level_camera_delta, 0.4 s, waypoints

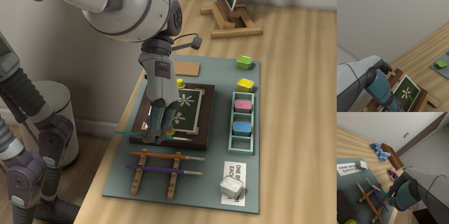R -41 666 757, -27 94 -21, 18 -17 -97, 2, tips 22 46 153, 34 68 155, 10 68 155. L 233 558 1443, 0 100 0, -96 0 29, 119, tips 21 13 152, 30 -130 154, 6 -130 154. Camera 781, -1 63 78, 100 1 0

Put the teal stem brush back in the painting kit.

R509529440500526475498t502515495i498492497m499493496 L500501500500500500500
